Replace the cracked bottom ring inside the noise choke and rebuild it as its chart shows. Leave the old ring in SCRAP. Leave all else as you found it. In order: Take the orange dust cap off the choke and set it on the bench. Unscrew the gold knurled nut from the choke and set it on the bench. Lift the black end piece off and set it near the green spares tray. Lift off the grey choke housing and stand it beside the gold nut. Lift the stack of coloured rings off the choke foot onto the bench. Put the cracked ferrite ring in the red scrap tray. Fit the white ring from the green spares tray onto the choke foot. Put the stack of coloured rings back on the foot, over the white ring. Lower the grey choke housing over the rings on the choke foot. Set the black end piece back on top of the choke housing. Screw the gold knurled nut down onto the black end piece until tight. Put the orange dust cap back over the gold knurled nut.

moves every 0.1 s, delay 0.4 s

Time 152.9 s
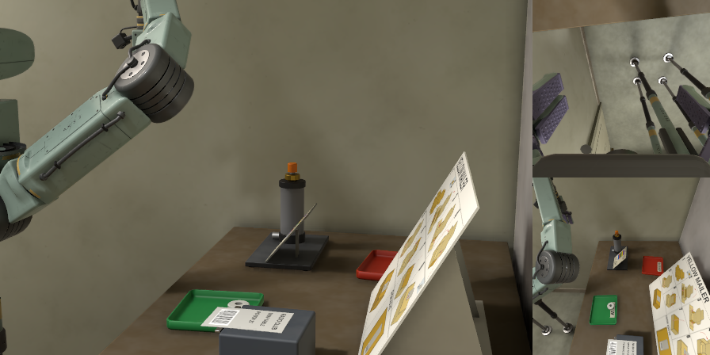C511 R447543649500600500467500405120e457525570

hold
B498503500
B493509500
B486518500
B480526500
B476533499
B474535499
B474535500
B477532500
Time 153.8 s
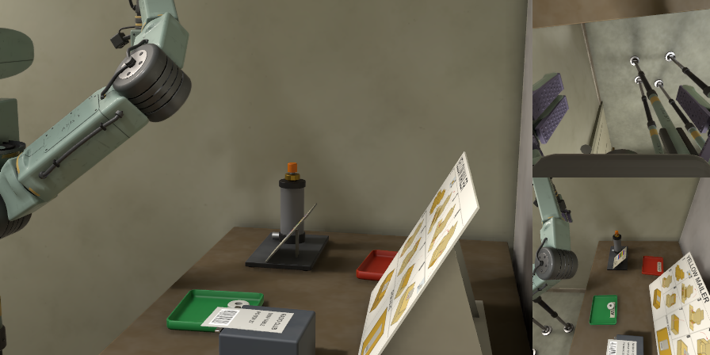C511 R445543655500600500467500405120e455525575

B481526500
B486518500
B493509500
hold
hold
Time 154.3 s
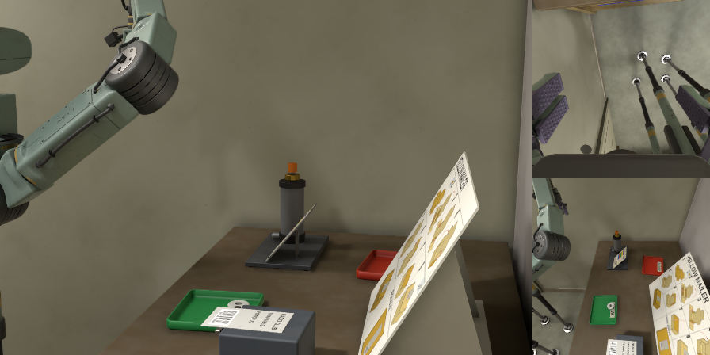C511 R438543677500600500467500405120e448525596

hold
hold
hold
hold
R501500500500500500460
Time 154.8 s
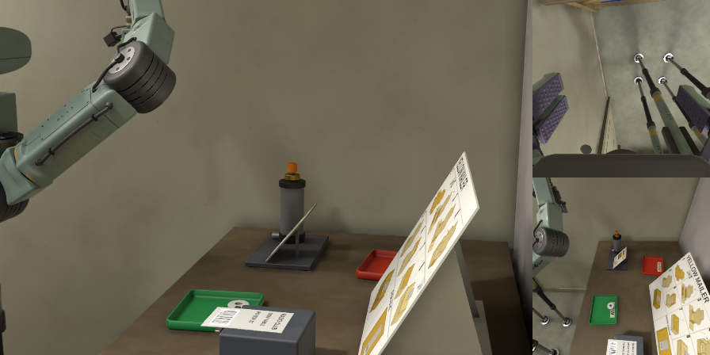C511 R437543680500600500467500406120e446525602

R508502500500498500460
R517505501500497500460e503504499
R528508501500495500460e504506498
R538510501500492500460e505508499
R545513502500491500460e507510501
R547513502500491500460e508511503
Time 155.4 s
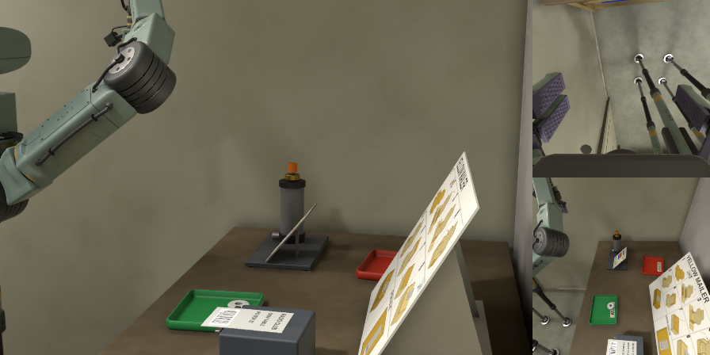C511 R438543681500600500468500405115e447525602

R548513502500490499460e508511505
R548514502500490499466e507510507
R549514502500490499500e507510509
R549513502501490499500e508511511
R548513503501490499500e508511514
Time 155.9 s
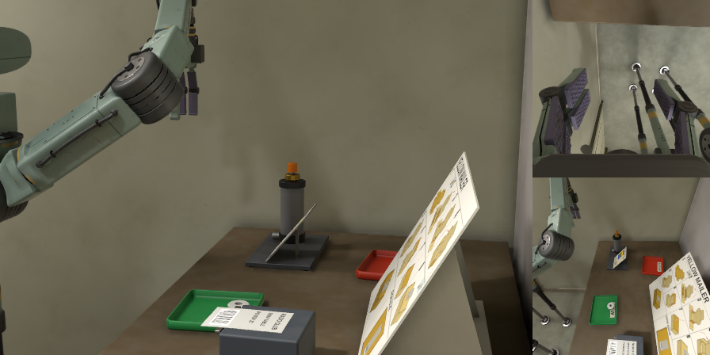C511 R459549681499600500482500402072e450530602

R547514502500490499500
R547513502500490499500
R547513503500491499500
R546512503500491499500
R542511503500491498500
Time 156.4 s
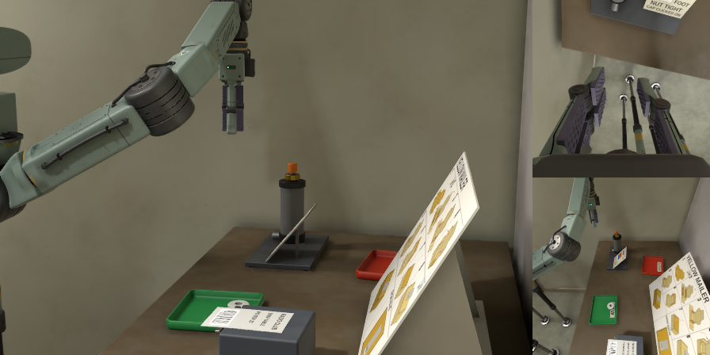C511 R485556682499600500500500400038e454536608

R532509502501494498500
R521506501501496499500
R511502501
hold
hold
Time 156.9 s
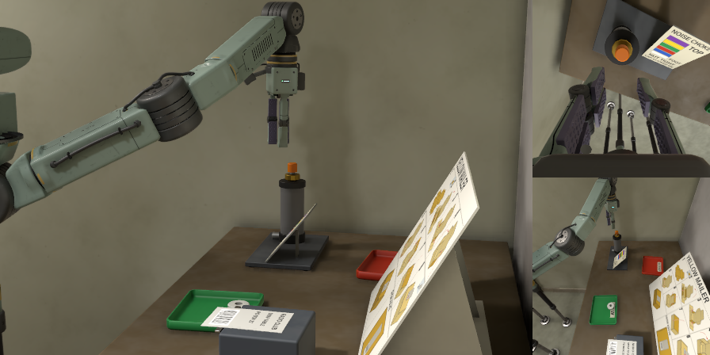C511 R510563683499600500518500402038e457540622

R500500500500500499500
hold
hold
R497505501
R495511501
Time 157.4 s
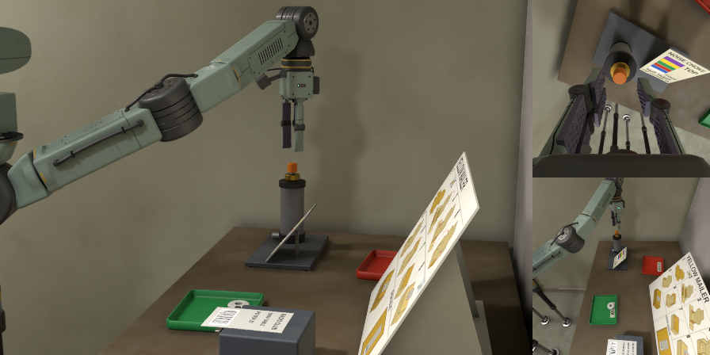C511 R516564683499600500522500402038e457541627

R496517500
R498520500
R500520500
R501515500
R500508500
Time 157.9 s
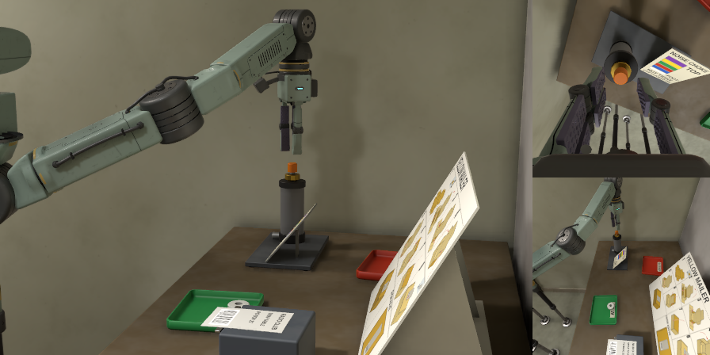C511 R515567684500600500522500402038e458542624

hold
R500500500
R500500500500499500472
hold
hold
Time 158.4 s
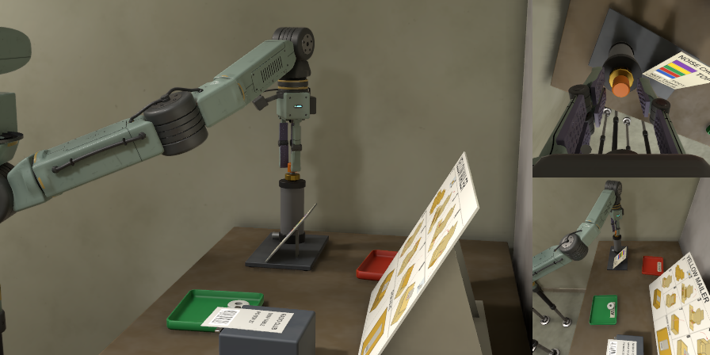C511 R514575684500600500522500402038e460547620

hold
hold
R500500500
hold
hold
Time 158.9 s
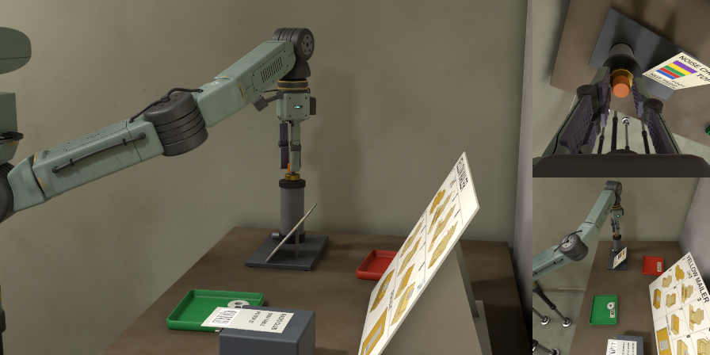C511 R514575684500600500522500403022e460547619

hold
hold
R500496500
R500493500499501500500
R500490500
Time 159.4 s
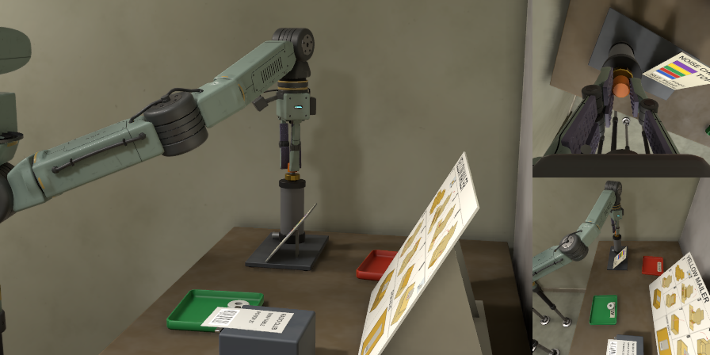C511 R514575684500600500522500403018e460547619

R500491500
R500491500
R500492500
R500495500
hold
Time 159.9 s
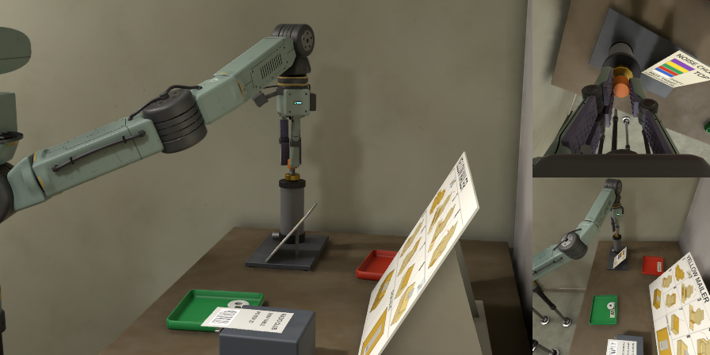C511 R514573684500600500522500402018e459545621

hold
R493502494
R485503487
R477506477500501500500
R470510471501502501500
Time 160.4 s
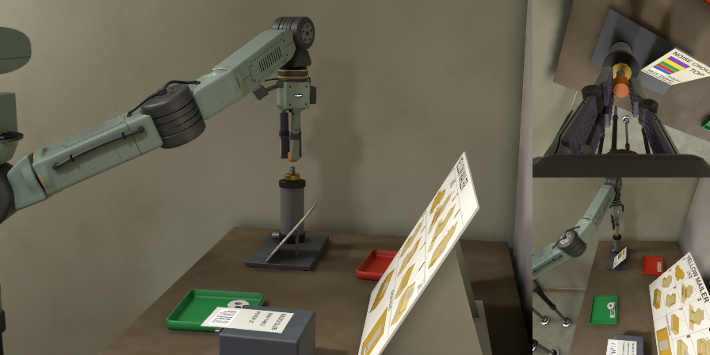C511 R514570684500600499522499402018e458544623

R466516468501502501500e492500443
R465521468500502501500e488499446
R466527469e489507452
R469533471500502502500
R470537472
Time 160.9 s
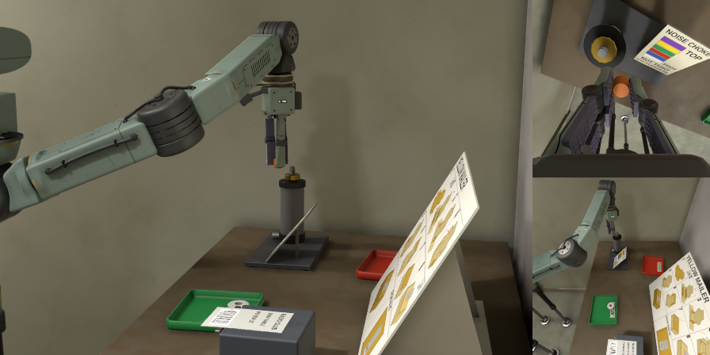C511 R505573675501600500520499402018e458546605

R472536474500501501500
R472537474500502501500
R473536475
R477535479500501501500
R483533485
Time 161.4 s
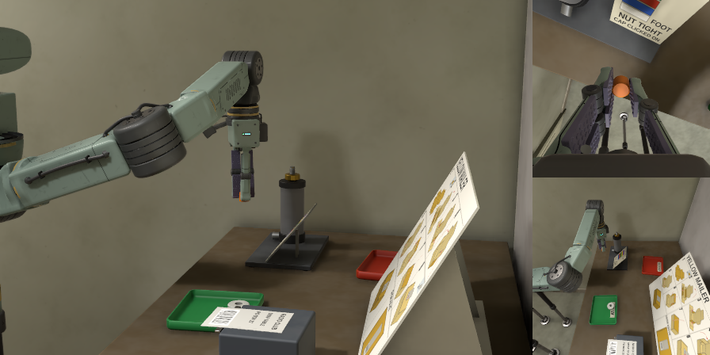C511 R487588659501600500517500401018e452550579

R490530492
R497525497
R500518499
R500511500
R500505500
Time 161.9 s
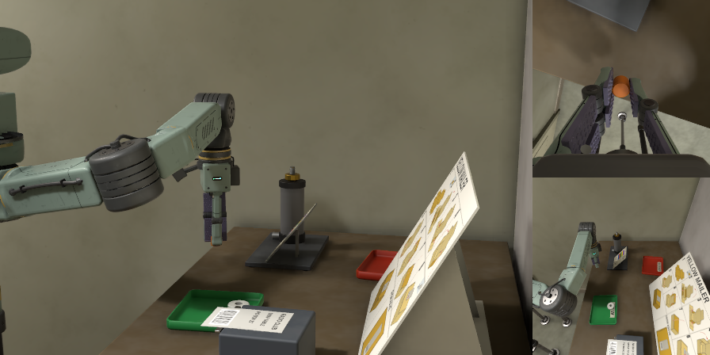C511 R474607647500600500515500401018e446560563

R500502500500500500516
R500501500
hold
hold
hold
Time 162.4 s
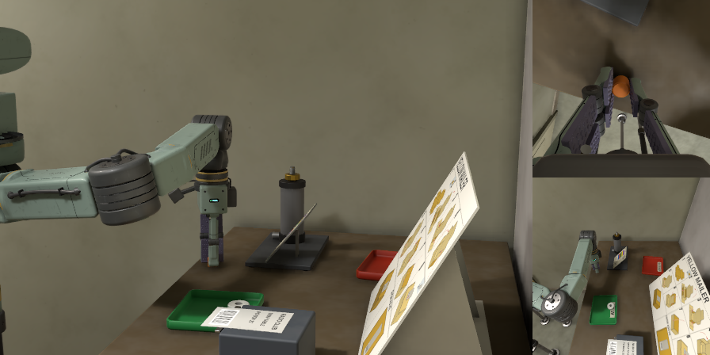C511 R474616646500600500515500401018e445565561

hold
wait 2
R500491500
R501480501500501500515
R506469506500503500500
R513461512500505500500
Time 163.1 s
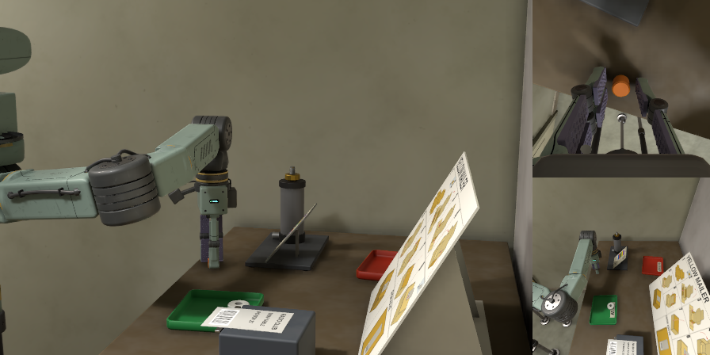C511 R474616646500600500515500401034e445565561

R521459519500507500500
R526462524500509500500
R528463527500511500500
R529464527500511500500
R529464526500510499500
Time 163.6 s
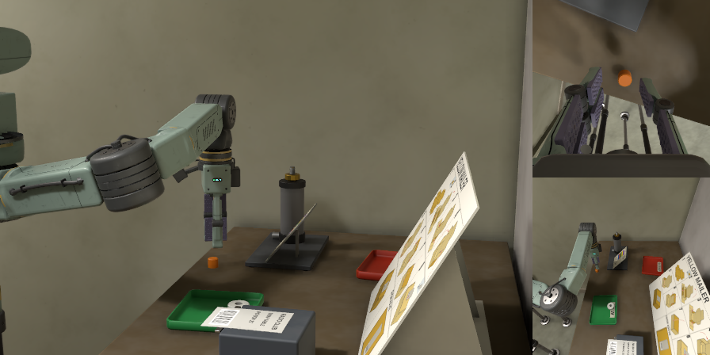C511 R476604649500600500511500401048e447558565

R529464526500511499500
R531467529500512499500
R533473531500512499500
R535481532500513499500
R533489530500512499500
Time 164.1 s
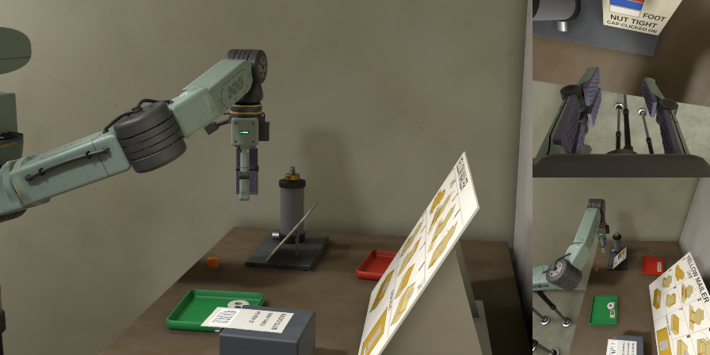C511 R491583663499600500492500400049e453546585

R527495525500510499500
R520498517500507498500
R511500508500504498500
hold
hold
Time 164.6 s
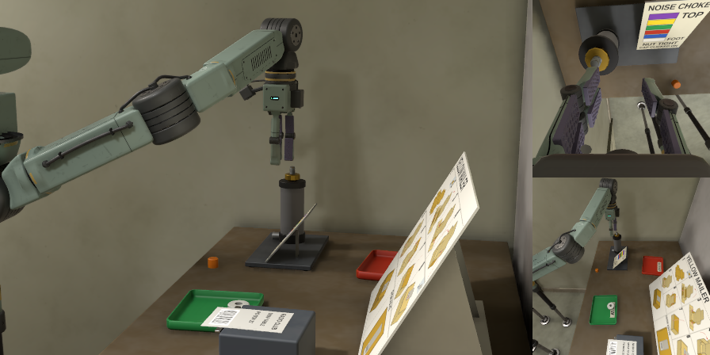C511 R509570679499600500470500405049e457540613

hold
hold
hold
R500506501500508500491
R500511501500516500500
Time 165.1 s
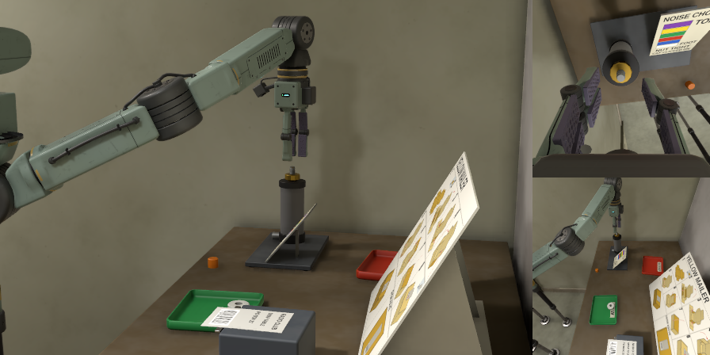C511 R514569684500600500463500407049e457540621

R501513500500519500500
R501512500500521501500
R500509500500534501500
R500505500500547500500
R500502500500554499500
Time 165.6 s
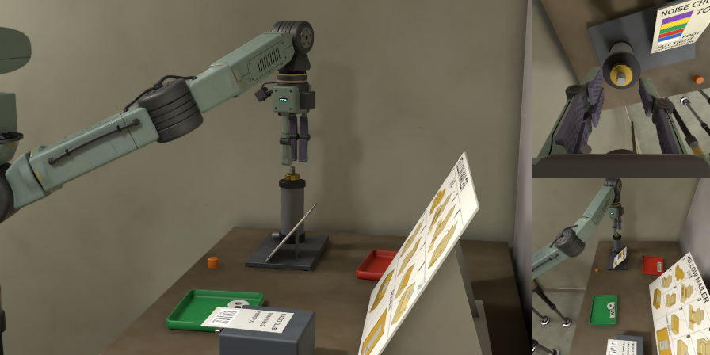C511 R514572684500600500449500414040e457541620

R500501500500555500500
R500502500500554500500
R500502500500554500500
R500502500500555500500
R500502500500554500500
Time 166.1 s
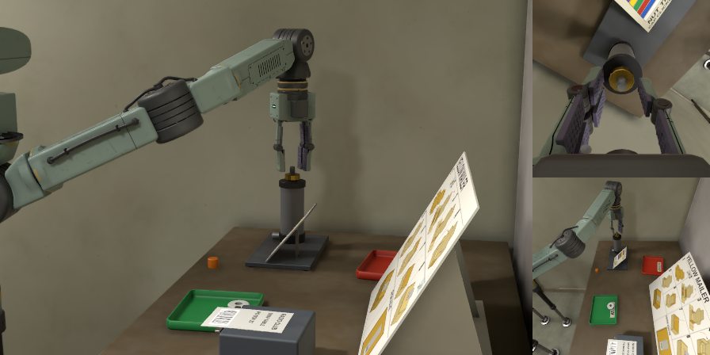C511 R514576684500600500404500473040e457541619

R500502500500555500500
R500502500500554500500
R500502500500554500500
R500502500500555500500
R500502500500555500500
